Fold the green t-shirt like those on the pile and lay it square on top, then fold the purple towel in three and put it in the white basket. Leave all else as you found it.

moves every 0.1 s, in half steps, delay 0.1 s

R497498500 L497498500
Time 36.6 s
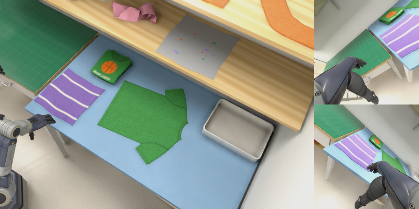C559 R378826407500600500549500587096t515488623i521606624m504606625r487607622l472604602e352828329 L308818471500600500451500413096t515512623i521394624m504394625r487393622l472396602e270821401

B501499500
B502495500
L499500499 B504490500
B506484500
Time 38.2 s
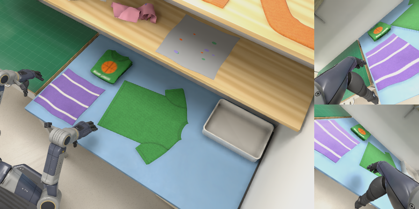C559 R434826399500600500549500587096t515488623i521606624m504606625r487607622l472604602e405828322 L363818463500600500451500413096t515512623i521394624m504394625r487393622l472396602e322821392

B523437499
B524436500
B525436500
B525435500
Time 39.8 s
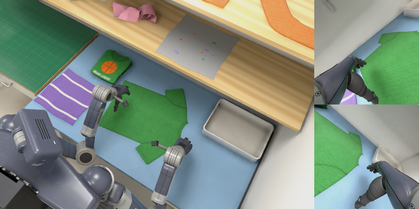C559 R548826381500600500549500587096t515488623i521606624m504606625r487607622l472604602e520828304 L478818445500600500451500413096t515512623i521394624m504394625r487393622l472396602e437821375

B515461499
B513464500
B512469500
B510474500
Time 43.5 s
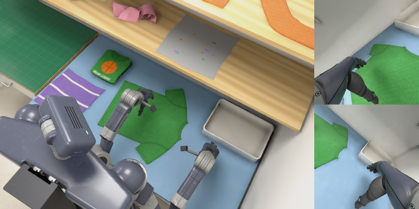C559 R576826376500600500549500587096t515488623i521606624m504606625r487607622l472604602e531816297 L506819440500600500451500413096t515512623i521394624m504394625r487393622l472396602e454809365

hold
hold
hold
R483500502t500503501i500499500m500499500r500498500l500499501 L486504497t500497501i500501500m500501500r500502500l500501501
R466506504500498500500t500509502i500496501m500497500r500496500l500497502 L472510496500498500500t500491502i500504501m500503500r500504500l500503502
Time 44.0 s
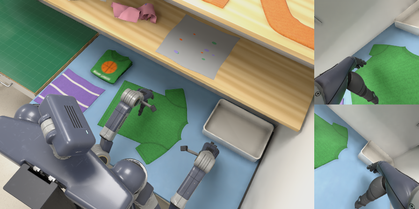C559 R576826376500600500549500587096t515488623i521606624m504606625r487607622l472604602e530815297 L506818441500600500451500413096t515512623i521394624m504394625r487393622l472396602e454808365

R457508506t500504501i500498501m500498500 L463514495t500496501i500502501m500502500
R451508509500498500500t500514503i500492503m500494501r500495500l500497502 L462516494500498500500t500487503i500508503m500506501r500505500l500503502
R446512509500498500500t500500499i500496501m500497500r500497500 L459518494500498500500t500500499i500504501m500503500r500503500
R441514510500496500500t500503501m500499500r500496500l500497502 L455520495500496500500t500496501m500501500r500505500l500503502
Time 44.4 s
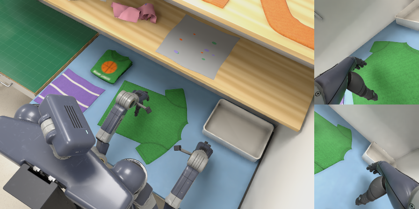C559 R568828378500600500548500588091t515496625i521601626m504603626r488602622l472601604e525819298 L499821440500600500452500412091t515504625i521399626m504397626r488398622l472399604e449813364

R439514513t500513501i500494501m500498500r500497500e459520508 L451522493t500487501i500506501m500502500
R436516513500496500500t500501499i500498499m500496500r500495500l501496502e454520509 L449524492500496500500t500499499i500502499m500504500r500505500l501504502
R432516511t500497498r500495500l500496502e446524514 L447524492t500503498r500505500l500504502
R434516511500496500500t500496498i500497499m500493500r500495500l500495502e441522516 L447522492500498500500t500503498i500503499m500507500r500505500l500505502
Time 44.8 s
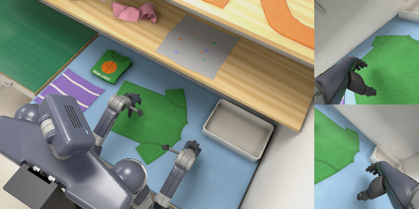C559 R555832381500600500546500589076t515506626i521594627m504599626r488597622l472596606e515824300 L489827438500600500454500411076t515494626i521406627m504401626r488403622l472403606e441819362

R449512509t500501499i500497499m500496499r500495500 L458518495500498500500i500503500m500505500r500505500
R464504508499498499500t500504500i500496500m500496500r500496500e493498490 L472512496t500496500i500504500m500504500r500504500
R473504506t500503500i500497500m500495500e567460437 L478510496499498501500i500504500m500505500
R473508503t500509500i500495500m500497500e590442421 L478508496t500491500i500504500m500503499
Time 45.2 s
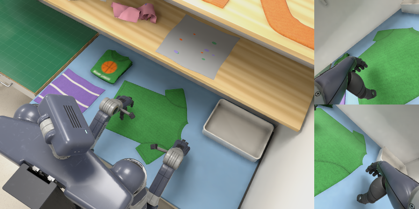C559 R544834383501600500545500590075t515503624i521591625m504593625r488590622l472592608e506827301 L480831437500600501455500411074t515497624i521408626m504407626r488410622l472408608e432824362

R472508502501498501500t500502500i500497500m500497500r500497500l500497501e553458452 L479508495500498500500t500498500i500502500m500503500r500503500l500503501
R456510508t500501500i500499500m500499500r500496500l500496501e528476477 L466516496t500497500i500504500m500504500r500504500l500504501
R437514511500498500500t500509500i500494500m500495500r500493500l500493501e531476483 L451524493499498499500t500495500m500503500r500505500l500506501
R430514512500496500500t500504500i500495500m500495500r500495500e539474492 L445524493499496499500t499500500i500501500r500502500l500502500
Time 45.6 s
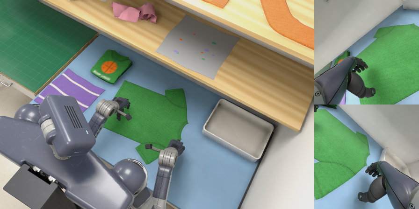C559 R537837384500600500544500590066t515507625i521588625m504589625r488587622l472589609e520818290 L475834436499600500456500410065t515492625i521412626m504412625r488413621l472411609e425826362

R433514512500496500500t500504500i500495500m500495500r500495500l500496500e542476502 L448524493500496500500t500496500i500504500m500505500r500505500l500504500
R439516513500496500500t500502500i500496500m500495500r500496500l500497500e546480512 L452522492500496500500t500497500r500505500l500504500
R441516510t500503500i500495500m500495500r500495500l500497500e546482521 L454520494i500504500m500505500r500505500l500504500
R446512509500498500500t500504500i500495500m500495500l500497500e540488526 L455518495500498500500t500496500i500505500m500505500r500504500l500504500e392500560
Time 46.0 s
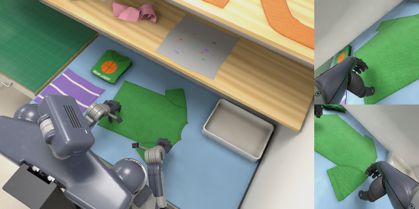C559 R523840387500600500541500591054t515513625i521581625m504583625r488581622l472582610e529813290 L464839435500600500459500409056t515488625i521417626m504417625r488419622l472417610e405831368

R449510509500498500500t500504500i500495500m500495500r500496500l500497500e530494530 L458518495t500496500i500505500m500505500r500505500l500504500e407490549
R456510508500498500500t500504500m500495500l500497500e514504528 L464518493499498501500t500496500i500505500m500505500e425486533
R462510505500498500500t500509499i500495500m500497500e499512523 L469514493500498500500t500499500i500501500m500501500l500502500e439486525
R476506503500498500500t500501500i500499500l500500499 L482508495500498500500t500490498i500506499m500503499e464490514
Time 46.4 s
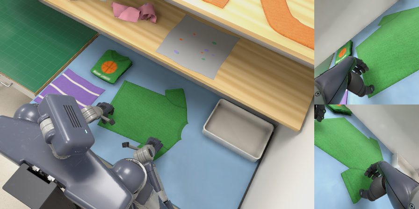C559 R512843389500600500540500592043t515518625i521575625m504577625r488576622l472579610e535811296 L455843434500600500460500408046t515484625i521423626m504423625r488424622l472422609e383829379

Rl500499500 Lt500499500i500502500m500501500
Ri500502500 L499500499t500495499i500504499m500502500
Lt500503500i500499500
Lt500502500
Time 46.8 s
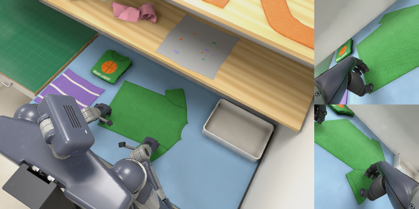C559 R509844390500600500539500592040t515519625i521574625m504575625r488575622l472577609e534813298 L453844433500600500461500408038t515479624i521426625m504425625r488425622l472423609e378828381

hold
Lm500499500
R497498497 L499498499
hold
hold
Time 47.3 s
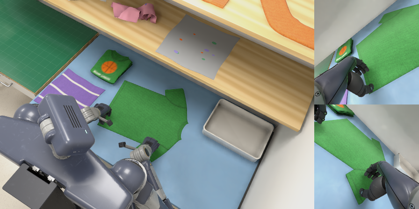C559 R509844389500600500539500592041t515519625i521575625m504575625r488575622l472577610e535813298 L453844433500600500461500408040t515481624i521426625m504425625r488425622l472423609e378828381

hold
R497506500 L497506500
R497514500 L499514501
R500520500 L497522503
R501518499 L497524503
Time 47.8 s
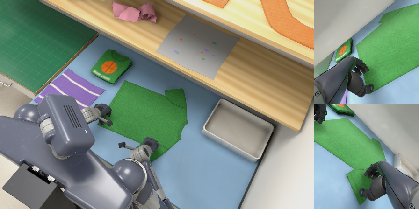C559 R508845390500600500539500592041t515519625i521575625m504575625r488575622l472577610e535812298 L453846434500600500461500408041t515481624i521426625m504425625r488425622l472423609e377828381

R499510499501500501500 L497522503500500497500
R499506499 L499520501
L499514501
R499502499 L499504499
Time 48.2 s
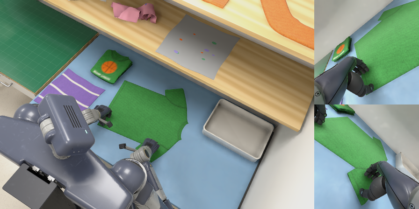C559 R509848390500600500539500592041t515519625i521575625m504575625r488575622l472577610e535812296 L453851434501600500461500408041t515481624i521426625m504425625r488425622l472423609e373826382

R499502499
R500502497 L499500499
R499502499
L499502499
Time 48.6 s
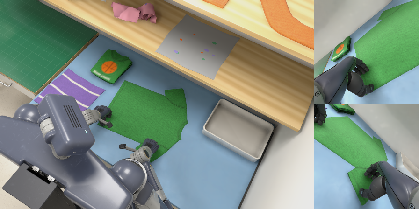C559 R509849390500600500539500592041t515519625i521575625m504575625r488575622l472577610e535811296 L453852434501600500461500408041t515481624i521426625m504425625r488425622l472423609e372826382

R499502499 L499502499
L499502499
L499502499
R499502499 L499502499
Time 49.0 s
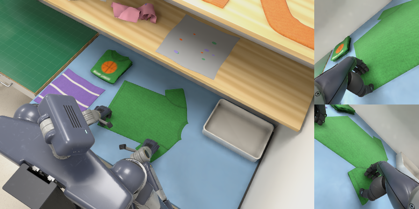C559 R509850390500600500539500592041t515519625i521575625m504575625r488575622l472577610e535811296 L453852434501600500461500408041t515481624i521426625m504425625r488425622l472423609e372826382

L499502499m500501500
R500504500
R500504500 L499504499
R499504499 Lm499500501
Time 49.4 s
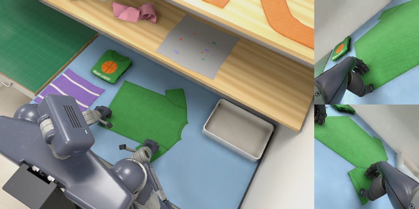C559 R509850390500600500539500592041t515519625i521575625m504575625r488575622l472577610e535811296 L453852434501600500461501408040t515481624i521426625m504425625r488425622l472423609e372826382

hold
Lt500500501
Li501499501
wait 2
R497504500
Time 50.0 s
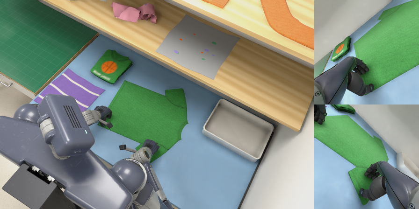C559 R509851390500600500539500592041t515519625i521575625m504575625r488575622l472577610e535811296 L453852434501600500461501408040t515481625i521426626m504425625r488425622l472423609e372826382

R497508500 Li500499500
R500508500
R500506500
R499504499
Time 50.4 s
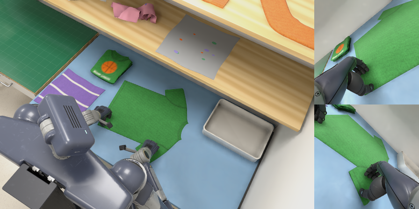C559 R509852390500600500539500592041t515519625i521575625m504575625r488575622l472577610e535811296 L453852434501600500461501408040t515481625i521426626m504425626r488425622l472423609e372826382

R499502499 Lt501501500m501500500
Lt501501499
Rt500501500 Li500499499
Rm500499500
Lt500501500
Lm499500500
Rm499500500 Lt500501500i500498500r500501500l500501500
Lt500496500i500501500m500501500r500505500l500505500
Lt500492499i500504500m500502500
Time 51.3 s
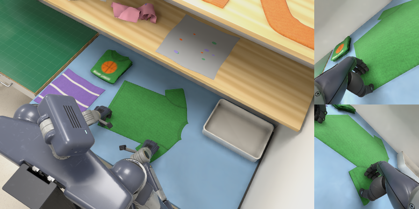C559 R509852390500600500539500592041t515519625i521575625m504574625r488575622l472577610e535811296 L453852434501600501461501408041t515481624i521425625m504426625r488425622l472423609e372826382

Lt501489499i500505500m500503500
Ri501500500 Lt500493499r500502500l500502500
Rt500501499 Lt500498500m500503500r500503500l500503500
Rt500503499i500498500m501498500r500498500l500499500 Lr500503500l500503500
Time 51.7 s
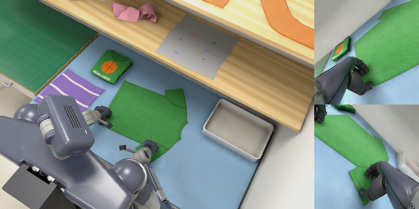C559 R509852390500600500539500592041t515519625i521575625m503575625r488575622l472577610e535811296 L453852434501600500461501408029t516472623i521429625m504428625r488430622l472428609e372826382

R500502500t501507499i500497500m501499500r500494500l500494500 L500502500t500502500r500501500l500501500
Rt501514498i499493499m500497499 L500504503t499505501i500500501m500500501r500497500l500497500
R500502503t502525494i499488497m500494498r500496500 Lt500501501r500501500l500501500
Rt503531489i499483496m500490498r500497500l500497500 L499504501t500494499i500501500m500500501
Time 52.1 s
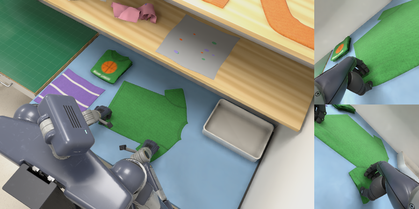C559 R509852390500600500539500592031t516526623i521571625m504573625r488571622l472572610e535811296 L453853435501600500461501408028t515474623i521430625m504431624r488431622l472429610e372826382

R500500503t502522491i500486496m500491498r500496500l500496500 L500504503t501485497i500505499m500503499r500503500l501503500
R500500503t501509497i500492498m500493499r500494500l500494500 L500504503t502480495i500509498m500505499r500502500l501502500
R500502503t500502500i500493498m500496500r500494500l501495500 L500504503t502478492i500512497m500506498r500502500l500502500
R500502503t500499501i500494499r500495500l501496500 L500502503t502483493i500511497m500506499r500503500l500503500
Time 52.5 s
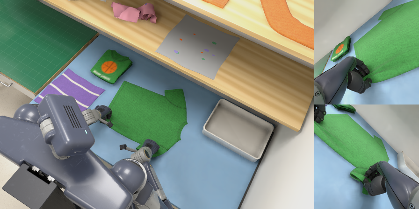C559 R509853391500600500539500592000t517548617i521561623m504562622r488566622l472567610e535812296 L453853435501600500461501408012t516461621i521435624m504434624r488434622l473431610e373826382

R501502501t500499502m500499501r500496500l500496500 L500502503t501488495i499509497m500505499r500504500l500504500
R501502501m500499501 Lt501489495i499510497m500504499
R500502503t500503500i500494499m500498501r500498500l500497500 L501504501t502487494i499512497m500505499r500503500l500503500
R500504503t500506498i499493499m500498500r500498500 L500504503t502485493i500513496m500505499
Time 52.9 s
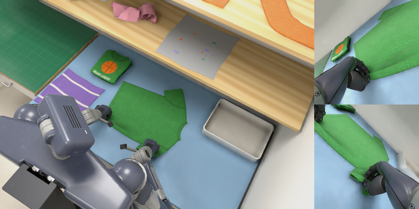C559 R509853391500600500539500592000t517546619i521559623m504560623r488560622l472562610e535812297 L453853436501600500461501408001t516454619i521438624m504439623r488438621l472436610e374826382

R501504504t502517491i499486495m500495498r500498500l500498500 L500504503t503481490i500515495m500506498r500502500l500502500
Rt503521489i499484494m500494498r500497500l500498500 L501504504t503479489i499516494m500506498r500502500l500503500
R503504503t503522488m500494498 L501504504t503479489m500506498
R503504503i500484494l500498500 L501504504t503479489i499517494r500502500
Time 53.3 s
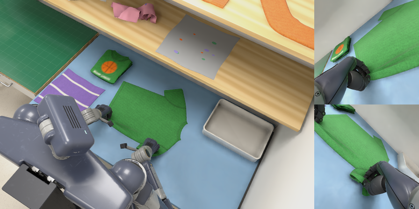C559 R510853392500600501539500592000t516546620i520558624m504556622r488557622l472559610e535812298 L454853437501600500461501408000t517454620i521439624m504441623r488441621l472438610e375827381

R503506503t503522488i500482493m501495498r500498500l500498500 Lt503478488i500518494m501507498l500501500
Rt503522488i499482493 Lr500502500l500501500
Rt503522488r500498500l500498500 Li499519493l500502500
Ri497481493m500494498 Lt503477487i499519493m500507497r500502500
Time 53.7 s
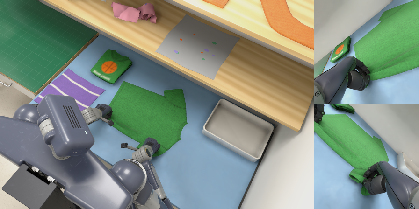C559 R510853393500600501539499592000t517547620i522558625m504555623r488555622l472557610e535812298 L454853437501600500461501408000t517454620i521439625m504442624r488443621l472440610e376827381

Rt503523487i498481492 Lt503476487
R501506499i499480492r500499500l500499500 Lm500508497l500501500
Rm501494498 Li500520492
Rr500499500 Lt503475486r500501500l500501500
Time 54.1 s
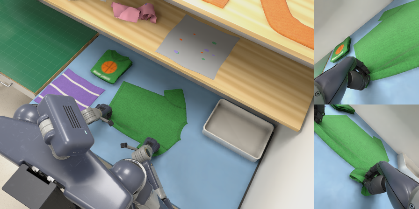C559 R510852393500600501539499592000t516548620i519558625m504554623r488553622l472555610e535813298 L454852437501600500461501408000t517454620i521439625m504443624r488444621l472442610e376827381

R500506497t504524487 Ll500501500
Rm500493497l500499500 L500506500i497520492m501508497
Rr500499500
Ri500479491
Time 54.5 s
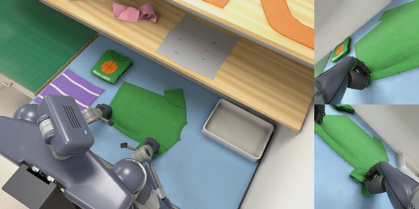C559 R510852393500600501539499592000t516548620i519559625m504554623r488553622l472555610e535813298 L454852438501600500461501408000t517453621i522439625m504444624r488445621l472443610e376827381

Lr500501500l500501500
Li499521492
hold
Lt503475486
R500504500 L497506500m500508496
R501498501497500500500 L497502500497500503500t503474485
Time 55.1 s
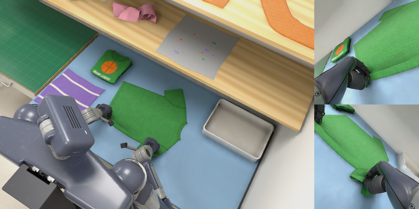C559 R510852393500600501539499592000t515548620i516559625m503554623r488552622l472554610e535813298 L454852438501600501461501408000t516454621i521440625m504444624r488446621l472444610e376827381

R503490506 L499500501
R502482509497500500500 L500496503497500503500r500501500l501501500
R502478509496500501500 L499492501497500503500
R501476510496500501500t504524486 L501488501497500503500i500522491
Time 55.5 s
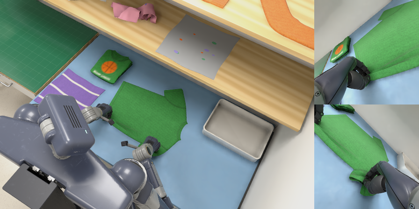C559 R511850394500600499539501592000t516548620i517559625m503554623r488552622l472554610e534814300 L454852438500600499461499408000t516453621i520439626m503444624r488446621l472445610e379828380

R504474513496500501500 L500486503497500503500
R506474516496500501500 L501486504497500503500m501509496
R508472517496500501500 L501488504496500501500t503474485i493518492
R508472517494500503500 L504488504494500503500
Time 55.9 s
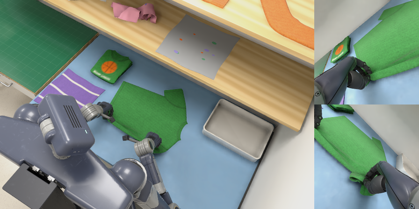C559 R512845397498600496539505592000t516548620i517559625m503554623r488552622l472554610e532817306 L454849439498600496461496408000t517453621i527443625m503444624r488447621l473445609e386830377

R508472520493500501500 L503488506493500504500i495519492
R510468523493500501500 L503486506493500504500i499521491r500501500l500501500
R511466527491500502500 L503486506491500505500e605492461
R513464532490500504500 L501488507491500505500m502510495e609484471
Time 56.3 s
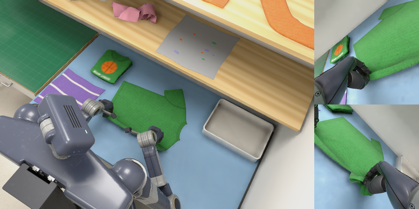C559 R514838402497599490539510592000t516548620i517559625m503554623r488552622l472554610e533819317 L455847440496599491461490408000t514452620i521441626m502443625r488447621l473446610e403831369

R514464533491500505500 L504486510491500505500e597480488
R513468535491500505500 L502488511488500505500
R513474535488500505500 L502488511488500505500
R513482535488500505500 L502492511488500505500
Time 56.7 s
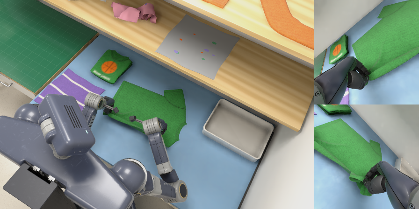C559 R517831409493598483538519591000t516548620i517559625m503554623r488552622l472554610e540814332 L456844442492598483462481410000t512452620i517440625m502443625r488448621l473446609e424827366

R513490532490500504500 L502496511490500504500
R511498530490500504500 L504500510490500504500
R510502529490500504500 L504500510490500504500
R510506529490500504500 L504500510488500505500
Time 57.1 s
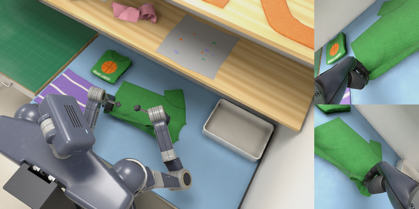C559 R520829416490596474537528588000t516548620i517559625m503554623r488552622l472554610e543808342 L457843444489596474463472412000t512452620i517440626m503442626r488448621l473446609e435823370

R511508527490500504500 L504500510490500504500
R510510526491500505500 L502500509490500504500
R509512524491500505500 L501500507491500505500
R508516520491500502500 L501502507493500504500
